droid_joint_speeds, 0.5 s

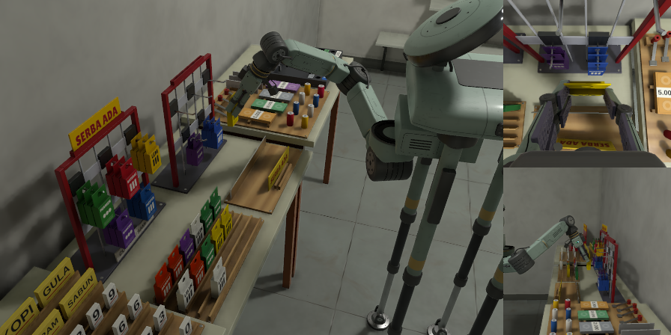R joints 72 103 -56 109 -87 97 -133, 720 -126 1008, 50 -5 -87, -12 -99 -1, 51. Torso joints 526. Base. Camera 369 1159 1729, 18 -79 -59, -97 -23 0

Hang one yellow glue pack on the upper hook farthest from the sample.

[0.02, 0.00, -0.03, -0.47, -0.05, -0.01, -0.50, 0.59, 0.000, 0.000, 0.000, 0.000]
